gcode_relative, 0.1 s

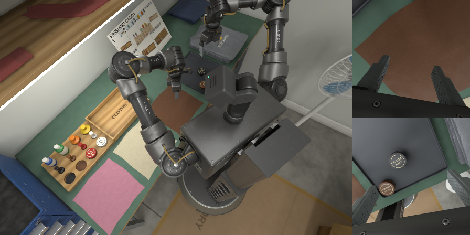R 502 -265 191, 0 0 -100, 10 -100 0, 110. L 438 16 85, -1 0 -100, -88 47 1, 68. Base. Camera -81 341 958, 39 -23 -89, -58 -81 -4

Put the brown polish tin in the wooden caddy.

T1 G91 G1 X-0.6 Y-0.2 Z-0.2
M100 (base) 0.0 0.1 -3.3
